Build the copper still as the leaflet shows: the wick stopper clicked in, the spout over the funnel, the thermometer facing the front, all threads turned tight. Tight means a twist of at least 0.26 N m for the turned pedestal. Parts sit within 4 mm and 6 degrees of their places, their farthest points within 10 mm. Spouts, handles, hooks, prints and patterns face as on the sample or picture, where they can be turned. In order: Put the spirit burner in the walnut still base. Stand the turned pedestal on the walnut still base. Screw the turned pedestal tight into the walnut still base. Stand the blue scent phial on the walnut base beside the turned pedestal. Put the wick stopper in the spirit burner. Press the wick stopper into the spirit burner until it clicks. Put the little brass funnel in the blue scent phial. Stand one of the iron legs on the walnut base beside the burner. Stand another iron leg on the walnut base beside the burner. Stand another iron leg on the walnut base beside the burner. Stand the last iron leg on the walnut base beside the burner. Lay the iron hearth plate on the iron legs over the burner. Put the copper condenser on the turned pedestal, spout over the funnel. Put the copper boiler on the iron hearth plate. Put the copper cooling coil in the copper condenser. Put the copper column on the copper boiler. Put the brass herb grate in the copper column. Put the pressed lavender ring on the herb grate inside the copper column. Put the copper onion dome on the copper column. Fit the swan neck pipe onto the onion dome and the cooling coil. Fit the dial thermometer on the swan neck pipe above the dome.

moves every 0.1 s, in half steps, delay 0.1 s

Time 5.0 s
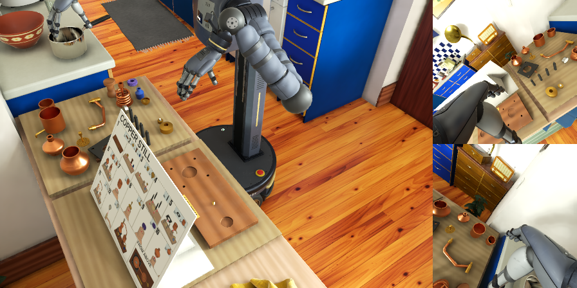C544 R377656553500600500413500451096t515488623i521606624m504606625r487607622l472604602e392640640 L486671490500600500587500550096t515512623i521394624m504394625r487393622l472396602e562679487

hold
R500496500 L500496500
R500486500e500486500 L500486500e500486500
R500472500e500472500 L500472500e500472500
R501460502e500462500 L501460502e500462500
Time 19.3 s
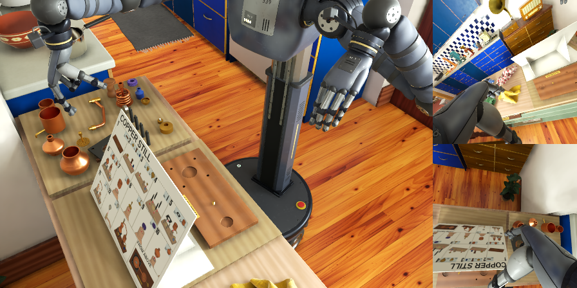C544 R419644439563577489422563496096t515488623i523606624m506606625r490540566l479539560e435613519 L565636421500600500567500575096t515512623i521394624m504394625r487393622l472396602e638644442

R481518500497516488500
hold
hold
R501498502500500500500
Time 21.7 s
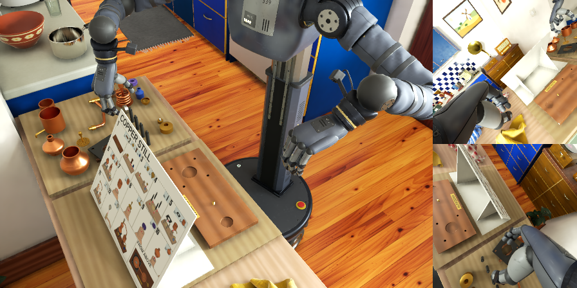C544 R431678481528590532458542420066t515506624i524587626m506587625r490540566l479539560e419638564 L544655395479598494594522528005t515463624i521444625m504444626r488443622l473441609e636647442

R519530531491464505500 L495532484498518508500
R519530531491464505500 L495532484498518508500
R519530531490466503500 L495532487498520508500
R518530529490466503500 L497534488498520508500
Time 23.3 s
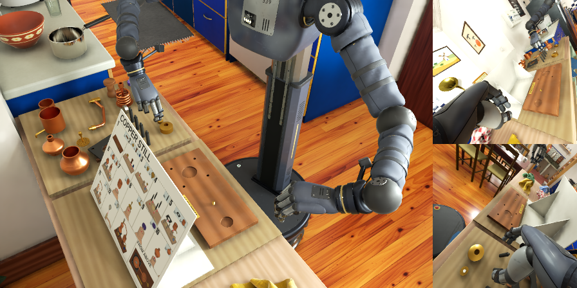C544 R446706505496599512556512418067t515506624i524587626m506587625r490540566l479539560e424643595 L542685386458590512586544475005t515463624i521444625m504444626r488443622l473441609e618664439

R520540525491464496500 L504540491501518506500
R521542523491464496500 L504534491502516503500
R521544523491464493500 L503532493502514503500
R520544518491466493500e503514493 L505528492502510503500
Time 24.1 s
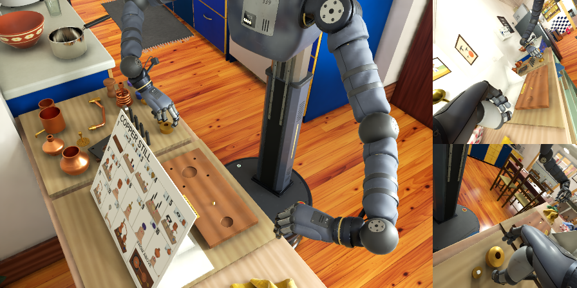C544 R454723512500600500586500450067t515506624i524587626m506587625r490540566l479539560e427649596 L543698383455586523577550462005t515463624i521444625m504444626r488443622l473441609e605664433

hold
R498516501t500502500i500498500m500499500
R497534499t500506500m500497500r500500499
R499538498t500502500m500499500
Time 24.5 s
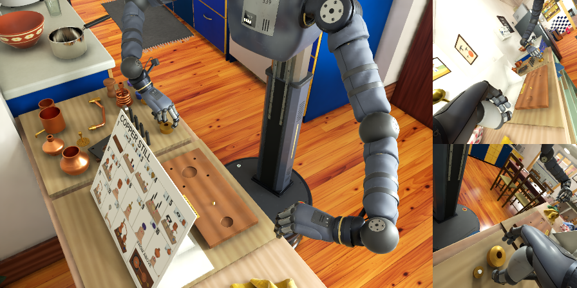C544 R454725513500600500586500449065t515507624i524587626m506587625r490540566l479539560e427649596 L544698383455587522578550462005t515463624i521444625m504444626r488443622l473441609e605664433

R500530500t500508500i500496500m500496500l500500499
R501516502t500498500i500500499m500501500l500501500
Ri500501500m500501500l500500501
Rt500496500l500500501
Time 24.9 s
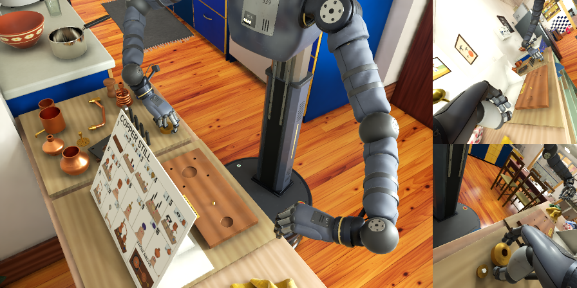C544 R454730513500600500586500449059t515511625i524584625m506585625r490540566l479539559e428652594 L544698383455587522578550462005t515463624i521444625m504444626r488443622l473441609e605664433

hold
Rt500504500i500495500m500496500
Rt500505500i500496500m500495500
Ri500495500m500495500
Rt500504500i500495500m500495500
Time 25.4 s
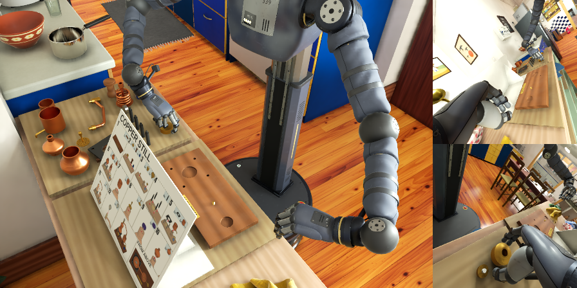C544 R454730513500600500586500449056t515511625i524582626m506583625r490540566l478539560e428652595 L544698383455587522578550462005t515463624i521444625m504444626r488443622l473441609e605664433

Rt500504500i500495500m500495500
Rt500504500i500495500m500495500
Rt500504500i500495500m500495500
Rt500504500i500494500m500495500
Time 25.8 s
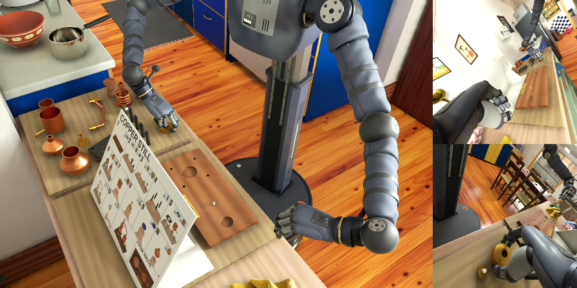C544 R454730513500600500586500449046t515516625i524577626m506577625r490540566l478539560e428652595 L544698383455587522578550462005t515463624i521444625m504444626r488443622l473441609e605664433

Rt500502500i500499500m500499500
Rt500508499i499497499m500498499r500500499l501500498
Rt501514498i499495499m500495498r500500497l501500497
Rt501515497i499493499m500494498
R500496500t501516497i499492499m500492498r500500497l501500497
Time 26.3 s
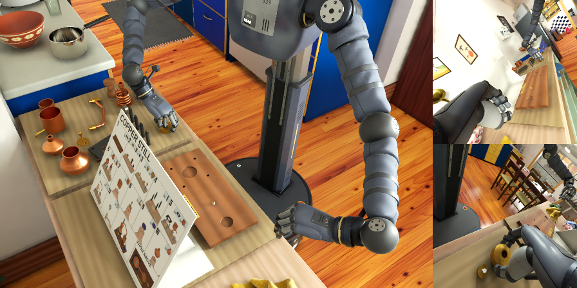C544 R454730513500600500586500449043t515517625i524575625m506575625r490540564l479539558e428652595 L544698383455587522578550462005t515463624i521444625m504444626r488443622l473441609e605664433

R501480497i499491498r500500497
R504464488500502500500l501500498
R520460463500504500500m500492498r500500497l500500498
R533464434500506500500
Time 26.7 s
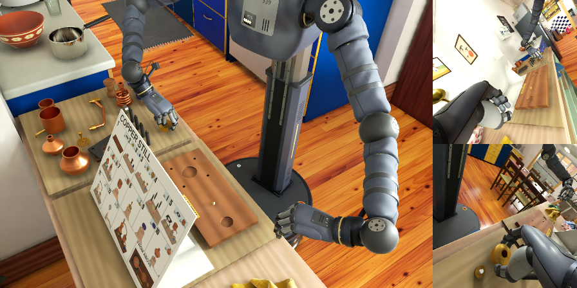C544 R454726512500600500586500449041t515518624i524574625m506574625r490540561l479539555e427651595 L544698383455587522578550462005t515463624i521444625m504444626r488443622l473441609e605664433

R543476413500510500500i499492499r500501497l500500498
R547484404500512500500
R550490400500512500500l500501498e506528413
R548496401500514500500e511524409
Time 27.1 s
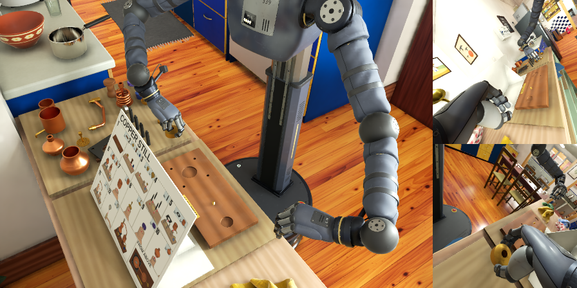C544 R463721494500600500582500443041t515518624i524574625m506574625r490540558l479539553e427656581 L544698383455587522578550462005t515463624i521444625m504444626r488443622l473441609e605664433

R546502402498514501500r500501499l500501499
R545506403498512501500
R539510414500510500500
R530512426500508500500r499502499l500501499
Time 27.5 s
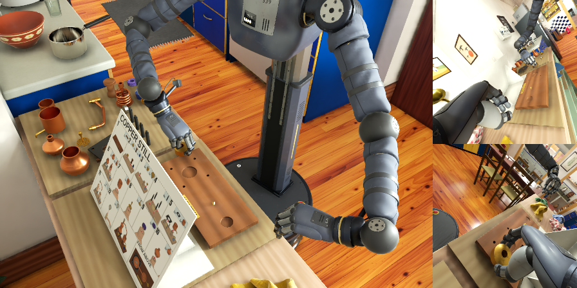C544 R473721473500600501576500436041t515518624i524574625m506574625r490541557l478541552e431662561 L544698383455587522578550462005t515463624i521444625m504444626r488443622l473441609e605664433

R521514441497506499500
R515514456497504499500
R509508476
hold
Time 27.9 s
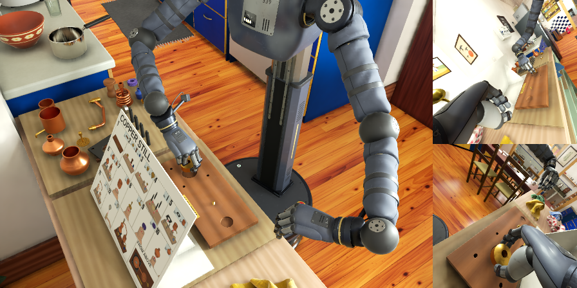C544 R478724459501600501573500432041t515518624i524574625m506574625r490543556l478542551e437665549 L544698383455587522578550462005t515463624i521444625m504444626r488443622l473441609e605664433

hold
hold
hold
hold
